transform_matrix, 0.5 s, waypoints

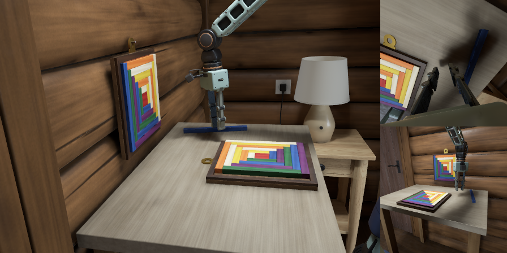R 561 -281 65, -7 1 -100, 62 -78 -5, 32. Base. Camera 375 802 403, 24 -92 -30, -97 -24 -5
matrix: 0.779 0.623 -0.070 0.561 0.625 -0.781 0.008 -0.281 -0.050 -0.050 -0.998 0.065; gripper: 0.032
base: 0.000 0.000 0.000

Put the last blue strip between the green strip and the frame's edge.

matrix: 0.971 0.241 0.000 0.581 0.241 -0.971 0.003 -0.373 0.001 -0.003 -1.000 0.057
